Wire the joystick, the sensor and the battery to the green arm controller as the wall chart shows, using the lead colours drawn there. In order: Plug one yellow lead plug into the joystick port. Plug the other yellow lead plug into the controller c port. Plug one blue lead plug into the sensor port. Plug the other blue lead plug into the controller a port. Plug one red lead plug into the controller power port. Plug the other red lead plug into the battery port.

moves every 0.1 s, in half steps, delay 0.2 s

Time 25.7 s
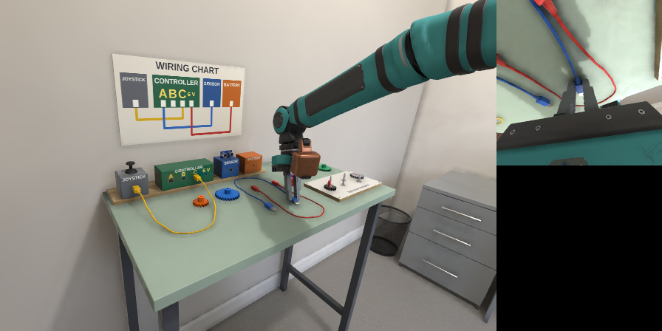C518 R539579416509593464597500526014

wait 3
R502480499
R501462498500504500500
R498438501500528500500
R491422504500558500500
R479422509500588500500
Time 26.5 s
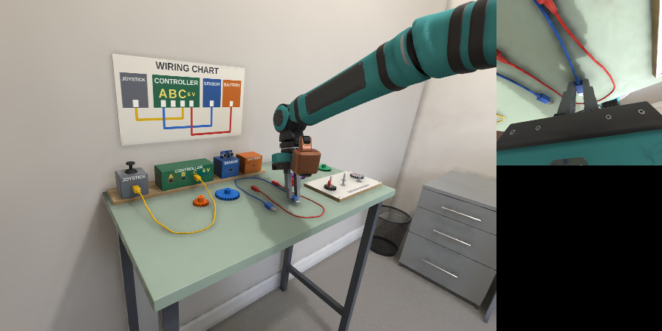C518 R539576416509593464597500523014

R470430513500606500500
R457444518500616502500
R450460523500620502500
R444474524500622502500
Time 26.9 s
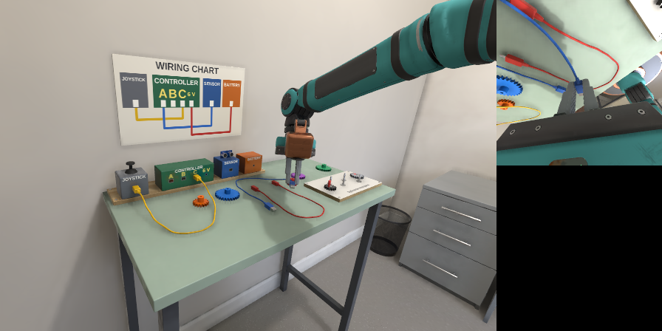C518 R535565418492593464597499476014

R444486526501624502500
R443492526501624502500
R443494526500624503500
R443496525500624503500
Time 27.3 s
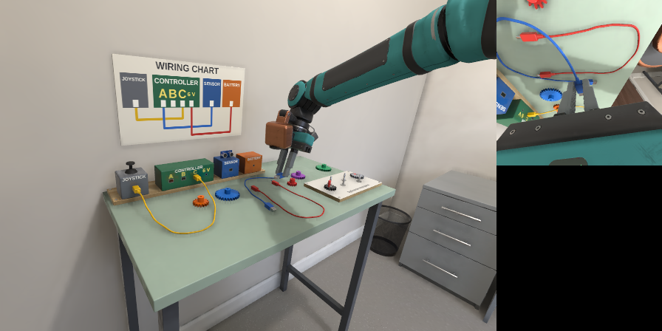C518 R527562422472593476564499423014

R441498525501624503500
R440502526502622501500
R439504527504622501500
R438512526502618500500
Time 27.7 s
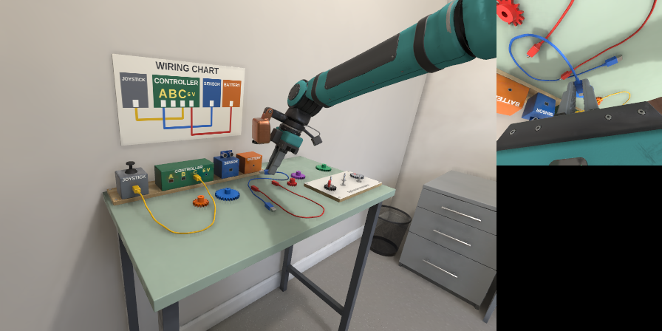C518 R518562426463593497506499400014

R440516526502616502500
R440522525502608501500
R443530524503600501500
R450532521503578501500
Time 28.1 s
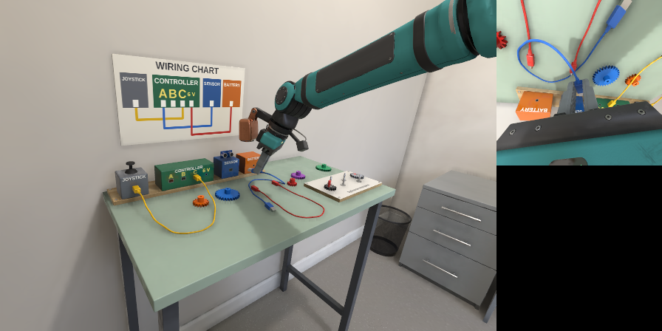C518 R510565430468593518448499414014

R460532517503556500500
R474522511
hold
R496504502502506501500
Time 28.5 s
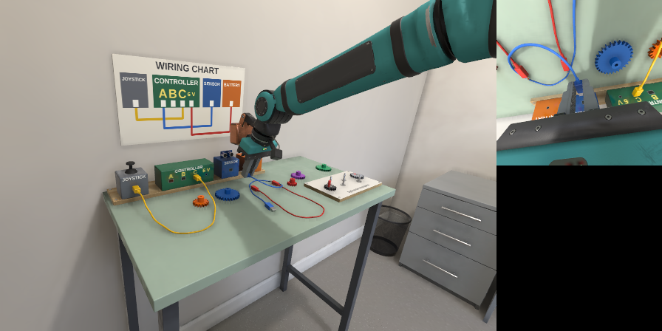C518 R503569433477593528422500437014

hold
R501498498
hold
R500498500
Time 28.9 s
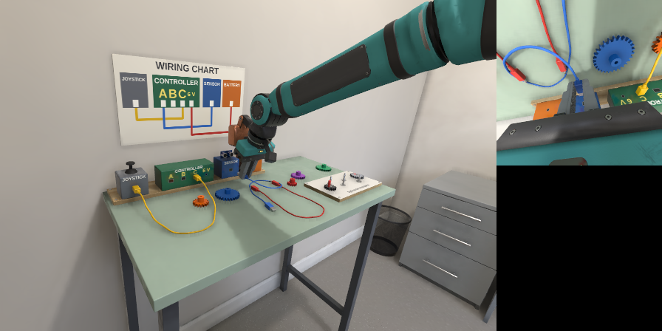C518 R502570433477593530420500439014

R492500511498500499500
R482500527
R474502538497500498500
R470502543497500498500
R474500538
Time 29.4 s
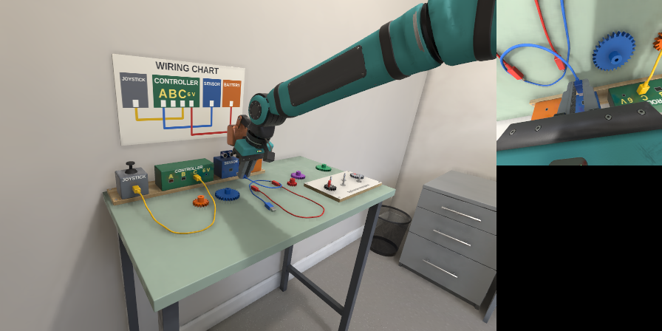C518 R500571436478593529420500439014

R480498530
R486496522
R488498516
R490498513
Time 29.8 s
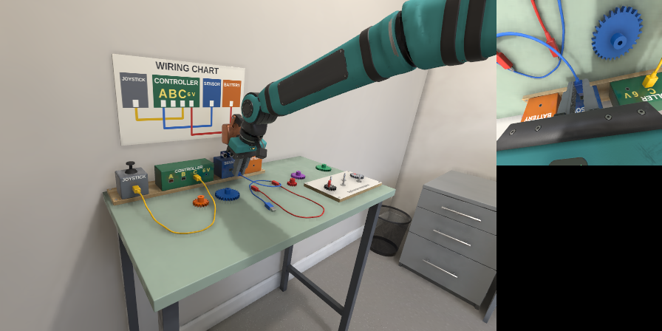C518 R496571441478594528420500439014

R490496513
R490496513
R489496514
R489498514
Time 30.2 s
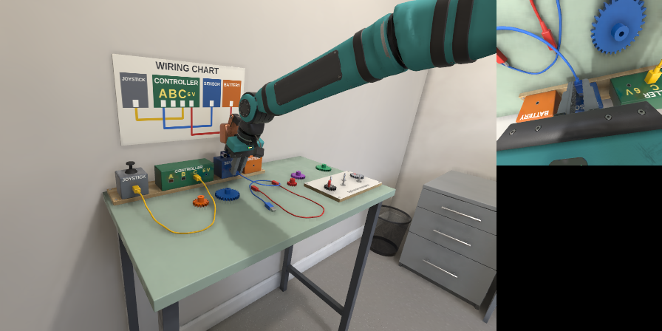C518 R495571443478594528420500439014

R488498516
R490498513
hold
hold
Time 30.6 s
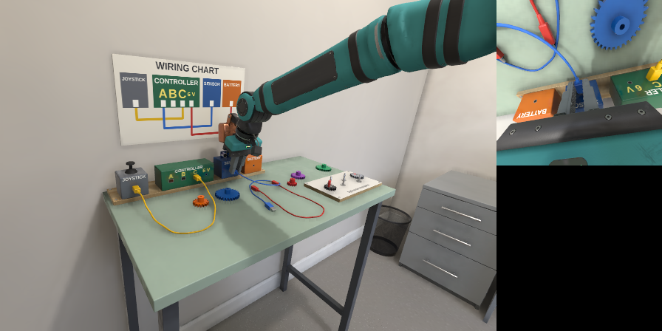C518 R494571445479594527420500439014

hold
R500498500
R502498497
R504498495
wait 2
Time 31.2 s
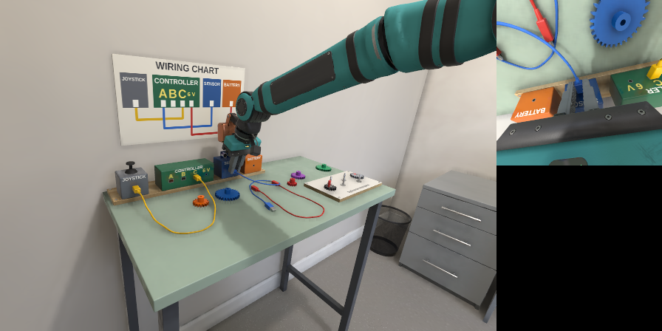C518 R493571445479594528420500439014

hold
R502496497500500500513
hold
hold
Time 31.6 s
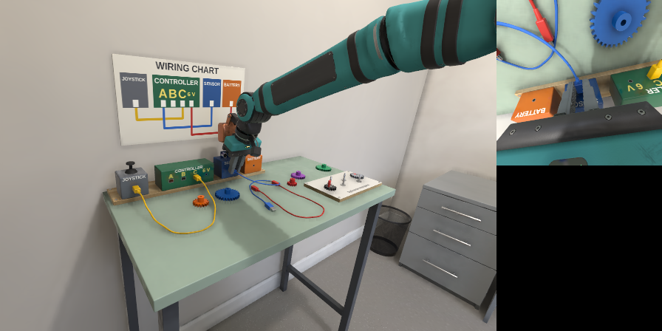C518 R493571445478593528420500439015

hold
R502498501
hold
hold
hold
